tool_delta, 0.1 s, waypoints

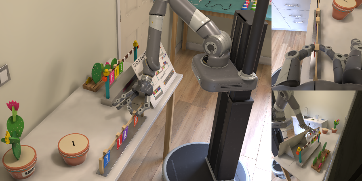R 3 1090 1413, -32 64 -70, -91 0 42, 9, tips 0 -17 175, 30 113 166, 0 16 177, -30 110 168. Base. Camera 2001, 0 56 83, 100 -1 0

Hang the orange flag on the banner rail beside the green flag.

R500500500500500500491t500517492i500492505m500474487r500494503 B500500500
